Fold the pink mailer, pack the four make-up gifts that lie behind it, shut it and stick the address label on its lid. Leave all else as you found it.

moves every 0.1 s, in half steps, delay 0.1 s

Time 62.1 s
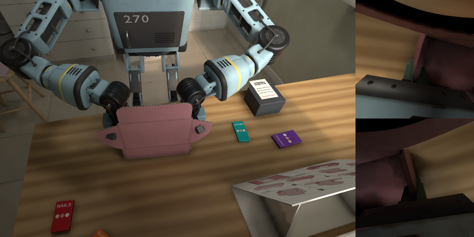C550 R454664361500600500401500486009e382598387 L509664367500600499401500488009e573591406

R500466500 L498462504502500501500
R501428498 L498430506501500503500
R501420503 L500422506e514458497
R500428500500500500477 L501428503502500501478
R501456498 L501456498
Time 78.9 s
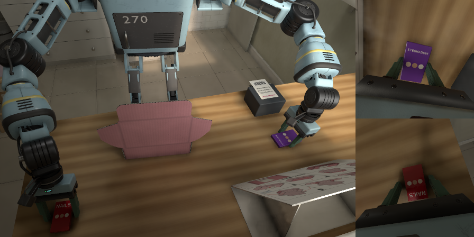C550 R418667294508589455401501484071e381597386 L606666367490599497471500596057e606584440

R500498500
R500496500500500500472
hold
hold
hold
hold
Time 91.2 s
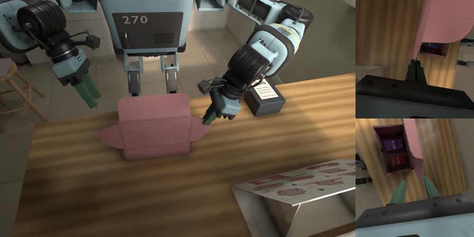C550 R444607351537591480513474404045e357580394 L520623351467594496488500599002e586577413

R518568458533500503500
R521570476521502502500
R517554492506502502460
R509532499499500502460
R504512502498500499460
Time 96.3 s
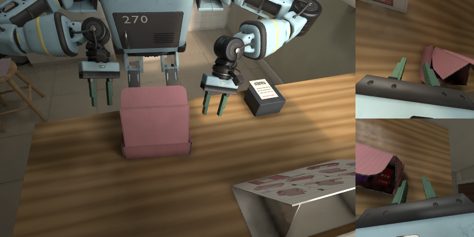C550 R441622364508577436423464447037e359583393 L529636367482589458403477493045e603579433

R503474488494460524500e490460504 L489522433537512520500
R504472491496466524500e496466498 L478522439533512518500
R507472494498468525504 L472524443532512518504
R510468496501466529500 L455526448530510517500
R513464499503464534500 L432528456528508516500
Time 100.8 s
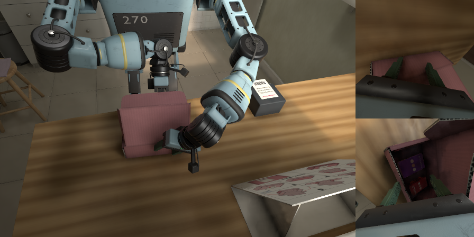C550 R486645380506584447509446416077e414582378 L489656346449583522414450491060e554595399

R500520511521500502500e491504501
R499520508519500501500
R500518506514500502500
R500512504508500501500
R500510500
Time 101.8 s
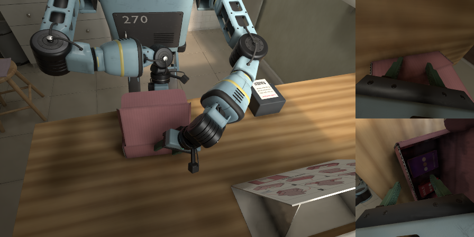C550 R486653383503593463510463408077e412586379 L489656346449583521414450491060e554595399

R500506500
hold
hold
hold
R478468532 L542478483498498499500
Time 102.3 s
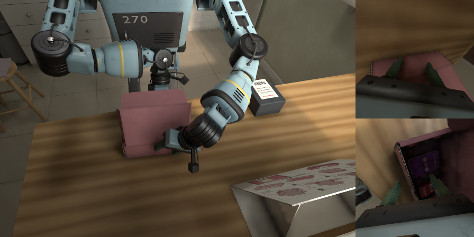C550 R486654383503593463510463408077e412586379 L489656346449583521414450491060e554595399

R452440558500498500497 L583456468499494497500
R425436540500490500500 L600442479499484493500
R404446507504484502500e394450499 L598444500498474490500
R394452483506476502500e366444513 L593434511497466488500e606452543
R392458472506472502497e352448531 L582426522497462486500
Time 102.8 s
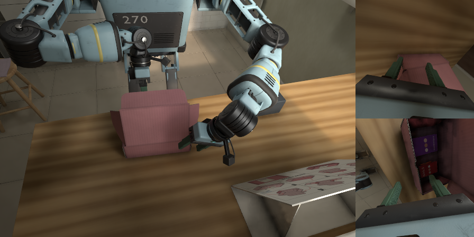C550 R467640390507593465518464409074e397579378 L512643342452587512413455479060e569588403

R391458465504470502500 L553414533498456484500
R397456461504468502496 L526406546499450482500
R426438449506462502500 L505398550497450481500
R456424436507456503496 L492406555498448480500
R482420425507452503500 L474442563498446480500e511440511
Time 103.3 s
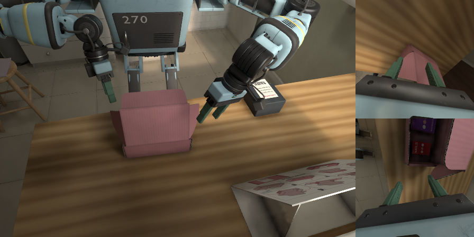C550 R443625377516595473548468418062e359565392 L521618354466594490425467443060e590572416

R500424422507450503500 L459478567497448481500e492456494
R532454420506456502500 L467494542498468488500
R558490425506464502500 L487500514500488496500
R550504449504478502500
R522504479500492500497
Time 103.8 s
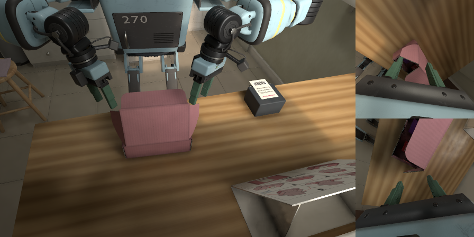C550 R450613357522597487577474441063e362559390 L515613365482596480442473423060e590562416

R503502497498498499500
L497498501
hold
hold
hold
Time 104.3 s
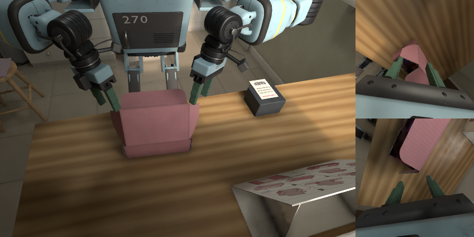C550 R451613355523596487578474443060e365559388 L515612365482596480442473423060e590562416

hold
R491520501500498500500e494500504 L507520499
R487540499e490514504 L514540497500500500497
R496554490e499528497 L509554489
R508558482500500500495e513528490 L498556480500500500496
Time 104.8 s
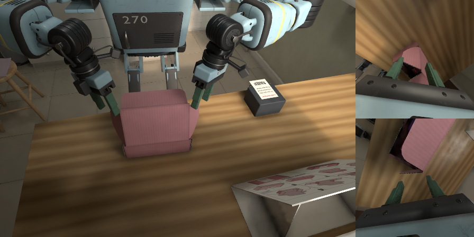C550 R449619355523596487578474443060e364561389 L516618364482596480442473423057e591565417

R520542483 L483542478
R529526493500500500495 L474528485500500500496
R528510496 L474510489
R526502500498500499497 L477502493500500500497
R521500502 L480498496
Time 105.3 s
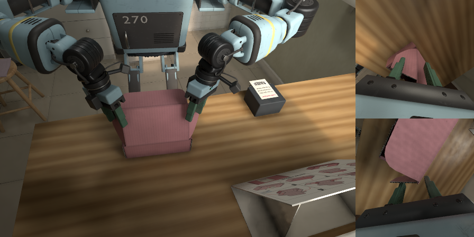C550 R456627352523596487578474443047e370565385 L511627360482596480442473423047e586569412

R516500503 L484500497
R512500503 L487500499
R511500505 L488500502
R508502508 L490502504
R504504510 L492504508
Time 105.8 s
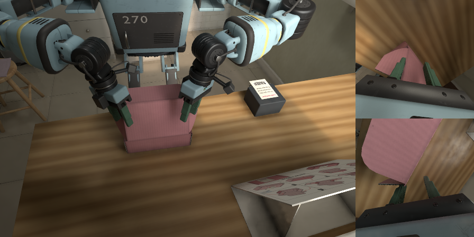C550 R459627353523596486578473444047e373566384 L507627359482596480442473423047e583570410

R501508518 L495508517498500499500
R499512523496500500500 L496512524496500500497
R496514524 L496514524496500500500
R496516524496500498500 L496518524496498500500
R495520522496500498500 L498522525496500500500e508504508
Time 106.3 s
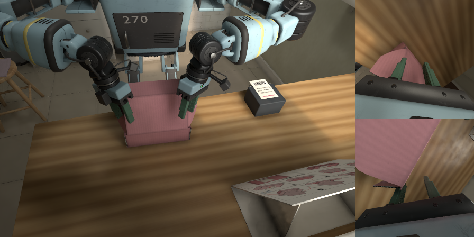C550 R459630359523596484578472444047e372567384 L506629364482596477442471424044e584571411

R496522520496500498500 L499522523
R497514512 L501514513498500499500
R500506506
L500504500
hold
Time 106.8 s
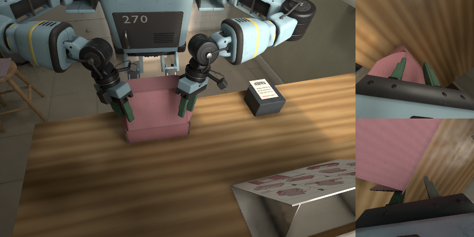C550 R458634362524595482578470445047e369569386 L506633368482595475442470424044e586572412

R500500500
hold
R498494499500502500497 L502492501500502500500
R492456492501514498500e497472503 L513454499499514493500
R486418487502530496500 L527414498497528486497
R482416497503546493500 L530408511498544480500
R483434508504558491496 L526426526498558475497
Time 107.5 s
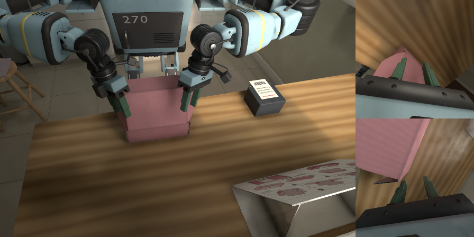C550 R457627361524595480573469439044e368563386 L508626368484596476435471429043e587566413

R483452515504564491500 L522452535496562472500e503460508
R481466520506564492497e495476507 L518474540496562472500e501464507
R479480528506564492500e491480507 L513488542496562472500
R480492531504564491500e491490505 L510494543496562472495
R480500533504564491500e499496502 L509502545497562471500
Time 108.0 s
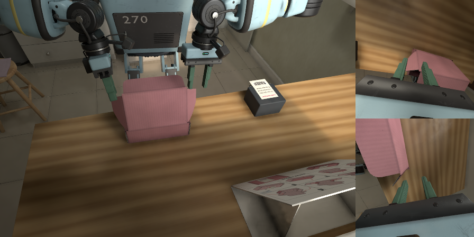C550 R451612365517594472520469407037e365557389 L514611378497597477402493482038e589556416

R480498533504564491496e497498501 L505502544497562471497
R480502533507564490500e497498501 L497522544496562472500
R483506534507564490500 L487536542496558474500
R491522537506562492500 L488528528498534484500
R502534538504556491500 L494508508500510496500
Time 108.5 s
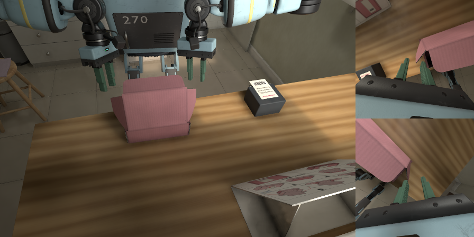C550 R446612375507595469460474412033e365556389 L514615390509596472410520539030e585554413

R504528526502536494500 L500502500
R502510510501516498497
hold
hold
hold
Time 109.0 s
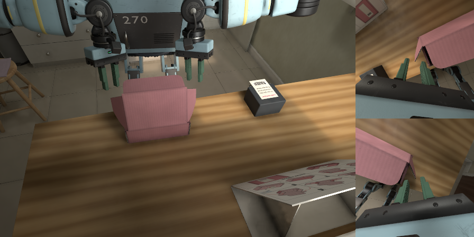C550 R446617380501595469435478427030e368559387 L513616391510595472412522543030e584554412

hold
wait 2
R499526491498494499500 L502526494498510499500
R499552482496490498500 L504552486496518498500
R502564479495492496500e495534502 L503562482496514500500
R506556481496496494470 L501554481493506501470
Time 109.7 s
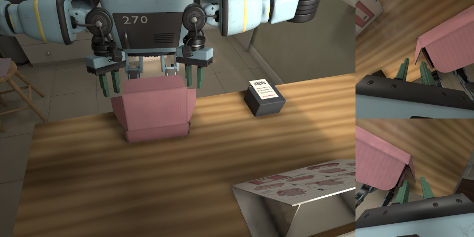C550 R446625378504595468438477425030e367563387 L514624389508595469416523550030e585558412

R506534492497498497500 L500534489495502502500
R503510497 L497512497
R501500492 L501502487
R502500479498502499500 L503502473500502500500
R504500465498504499500 L505502457500504500500
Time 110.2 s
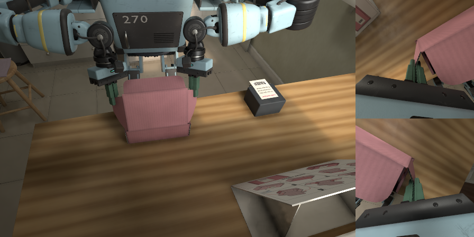C550 R447631375506594467439477424002e367567387 L514630385506594466417523551002e586563412

R506500455500504500500 L507502447500504500500e500494500
R508500449500506500500 L507502438500504500500e499494497
R507500447500506500500 L506502433500504500500e493498495
R507500453500504500500 L507502442500504500500
R505500463498504499515 L505502457499504502514
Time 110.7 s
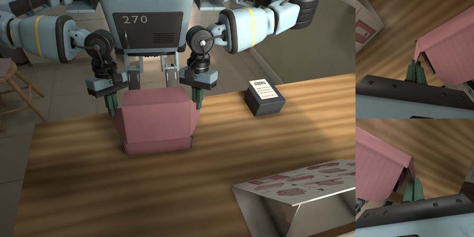C550 R449631362505594467435478427002e369568386 L516630370505594467419523554002e585563411

R503498484498502499512 L501502477500502500512
R500496496
L500496500
R498500499496500498500 L500498500494502504500
R501504498480494481500 L501502498475506518500
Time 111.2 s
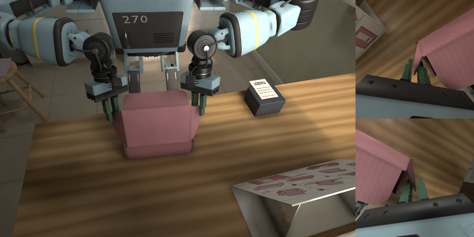C550 R449630358505594466434477428014e370567385 L517630365504594466420523555014e584563411

R501504498462488460500 L503504499457512530500
R497502501457484453500 L499502502448516537500
R499500502458484456486 L497502501450516535486
R502500501473490471500e452532543 L499502502468510524500
R500500500489496489500
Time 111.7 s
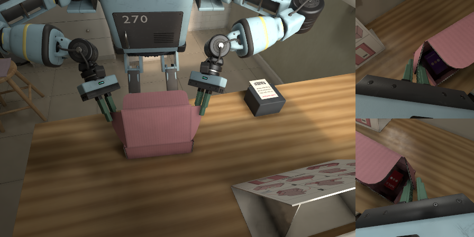C550 R449631358539571442434477428005e353577397 L517630365476571434420523555004e599574427

hold
hold
hold
R502494494510516496500 L497494497511482509500e489492485
R508490491523532492500 L492492492522464516500
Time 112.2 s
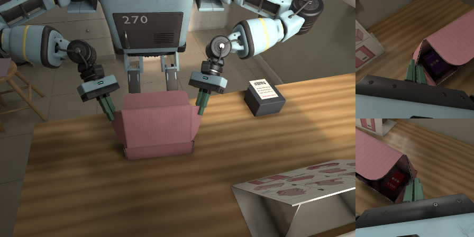C550 R450631358541570441434478428002e351579399 L516630365475570433419523554002e601576429

R512490488527540492500 L488490488526456515500
R513492490526544494500 L485492489524454515500
R515492495519548495500e553496462 L483492493519452512500e457494453
R517496501511550494500e559502464 L482496497511452509500e452500454
R518500503500550494500e561516469 L480500500501452507500e450512455
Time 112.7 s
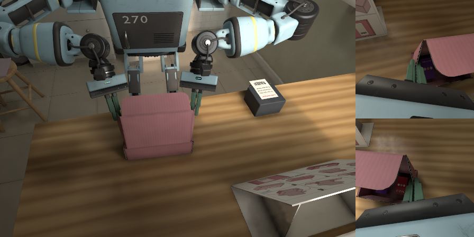C550 R454629357523581445410496457002e363577390 L512628363493580441402504517002e591574417

R518508510492548492500e562526472 L480506507491452505500e448524459
R515514517482540492500 L481512514481460505500e449532466
R510518522472532490500 L485518520472468504500
R505522524466520492500 L488522523467480501500
R500526522461510494500 L493526523464492498500
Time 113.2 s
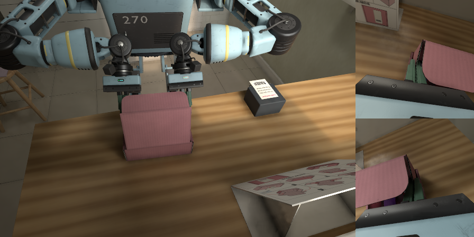C550 R458632361506569428400503494002e378585384 L507631366513569429402498479002e577581406

R498528521460502496500 L497530523462498497500
R498530521462500497500e524538506 L497532523462500497500e473542497
R497528516466502499500e526534505 L499528519467500497500
R497522512472502499500e524530506 L499524513473500497500
R500512506483502499500 L499516508486500498500
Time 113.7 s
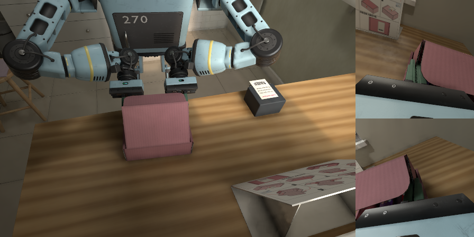C550 R458639366508539408400507494002e384597385 L506638371517539409402493479002e570593405

R499506502
L499504502500500500500
hold
hold
R500500500502502501518
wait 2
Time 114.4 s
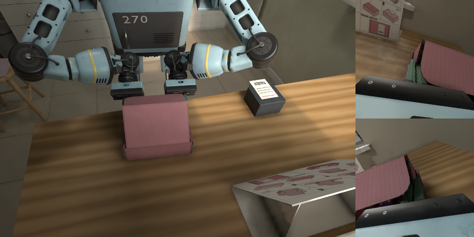C550 R458640367508534406400507494002e386600386 L506639372517534407402493480002e568596405

hold
hold
hold
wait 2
R501498503
R499490523
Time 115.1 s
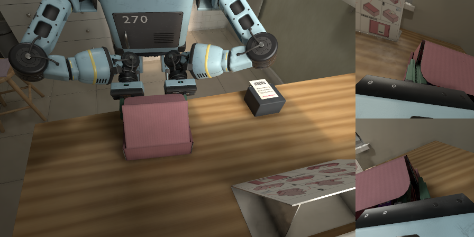C550 R457640367507534406400507495020e386600386 L506639372517534407402493480002e568596405

R495484543504498502500
R479484539522488514500e471472496
R460486522540478528504e434434496
R457482504546470535500e416410504
R461476490543466538503e418400509
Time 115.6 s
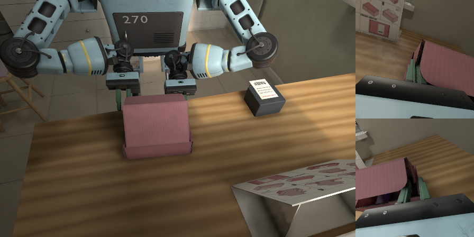C550 R453637374511549414401497486024e380594385 L506639372517534407402493480002e568596405

R470466472538464540500e434394511
R481460457533460540503e453396515
R487454449530458541500
R491454450533460540507
R500456459542468533500e507450499
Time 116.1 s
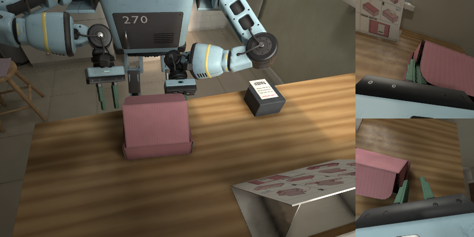C550 R445627366512579440420472447030e364566388 L506639372517534407402493480002e568596405

R511458468551478524511e527472488
R529466484559486514500
R546472498557490509509
R565482506531472509500
R576494510503450508507
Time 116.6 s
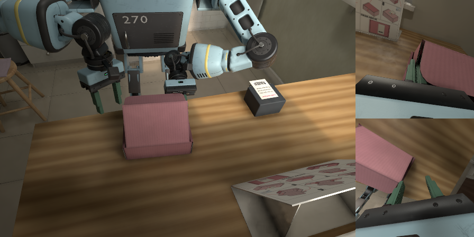C550 R451617359503599485438490422057e374557384 L506639372517533407402493480002e568596405

R581500515493440506500
R583506515498438506500e571498482
R582512522517444505500e579506483
R578516526537452505500
R575518527546458504500
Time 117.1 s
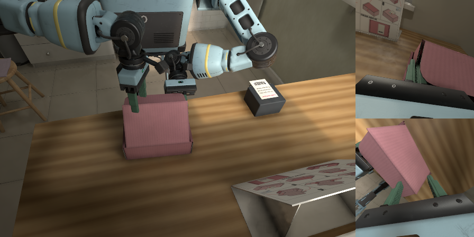C550 R473617363503600492486493401064e395557379 L506639372517534407402493480002e568596405

R570516525545462506500
R545510517529476504500
R517504507511492500500
hold
hold
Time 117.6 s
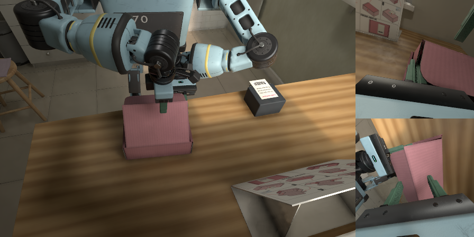C550 R488620369497597524513524404064e415565377 L506639372517534407402493480002e568596405

hold
hold
hold
R498520510497500501494
R499540519494502500500
R497538516
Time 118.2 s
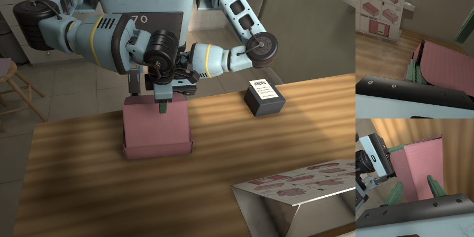C550 R487622370497597523513523404060e414565377 L506639372517534407402493480002e568596405

R499524508
R501514503
R499508502 L500502500502500501518
R500504500e500494500
hold
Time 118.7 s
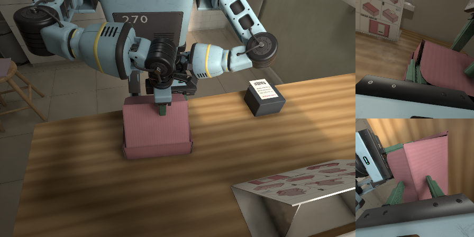C550 R487628372498598521512521403058e412569377 L506639372517534407402493480004e568596405

hold
R500500500 L499498502
L496490524
L496484546503502497500e503528514
L509492550523514488500e536508522
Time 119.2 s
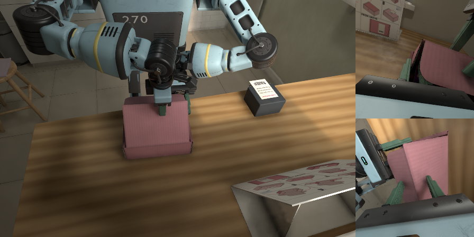C550 R487628372498598521512521403058e413568377 L506639374517534408402493480020e567597405

L530502541541528476504e567462522
L543504521549534471500e579424525
R500502500497500501500 L546502500551532467504e577406524
R500508504489500500500 L549498471551532467500e566396528
R500516511479500498497 L548496449551532472506
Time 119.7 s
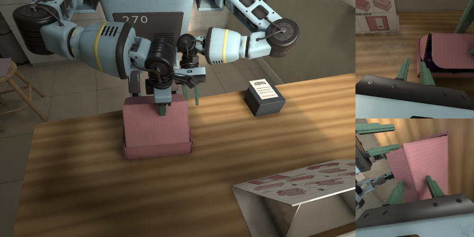C550 R487628372497598520512520403058e413567377 L514638382507563422402518505028e583585412

R498518510476500496500 L539496434550530489500
R499516508479500498500 L526498428550528510505
R500512504487500499500 L509502428546520530500
R499506502 L495504430541512546506e512510514
L485508433542506550500e498546499
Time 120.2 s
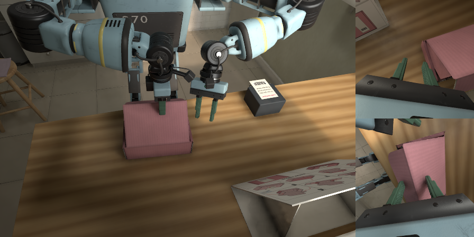C550 R487632374500600502512502401055e410566377 L522638365490590458409509540039e594567420

L480514435543504548508e477572482
L467520445545500537500e451566457
L455526457550494521500e422544437
L448530465549490512506e407530432
L446530469543486505500
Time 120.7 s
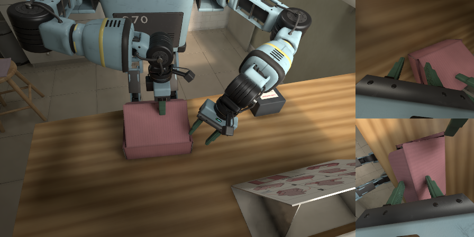C550 R487632374500600502513502401055e410566377 L515642348455589497415459532053e584581411

L444534472539484501500
L437536474535482500500
L423546472529474499500
L417550471520468498500
L447532482510478498500
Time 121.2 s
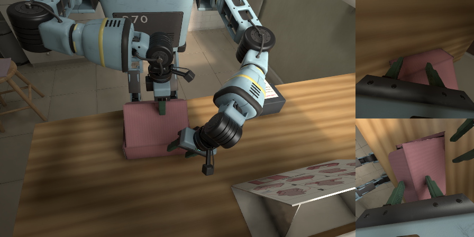C550 R487632374500600502513502401055e410566377 L498652340450584521414449500059e554589398

L482512492
hold
hold
L501500498500498500500
L501500498
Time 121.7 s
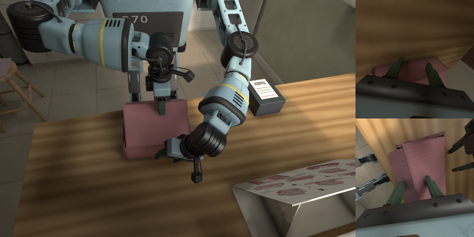C550 R486632374500600502513502401055e410566377 L491656338449583520414450490059e546592396

L502500501
L500502511
L499502523
L499500528e542494509
R501502503498500499497 L500500526500498500500
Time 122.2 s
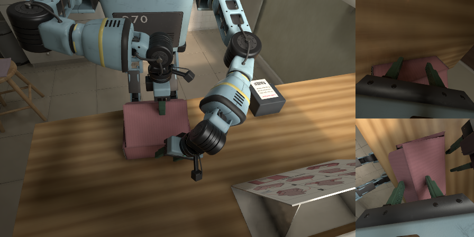C550 R486632374500600502513502401055e410566377 L490657340449583520414450489059e550592397

R499504508494498500496 L499500523
R497506512487498499497 L499500519
R499512508479500498500
R500516504471500496494
R499516502467500497500e506486500
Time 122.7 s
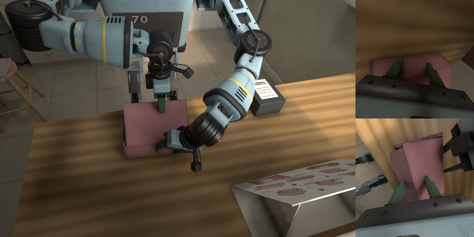C550 R486633376501600492513492401050e409565377 L490656345448584519414450488059e557591399

R500514500468500498497e513486501
R501512498471500496500e513492501
R500514500474500495497
R500512500479500498500
R500510500486500498500
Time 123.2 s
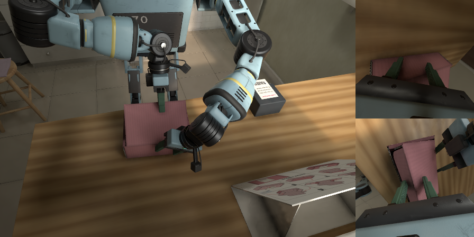C550 R486637377505593464512464408040e412563377 L490656345448583519414450488059e557591399

hold
hold
R501504498499500502500
R499512502493500501503
R498520504487500499504
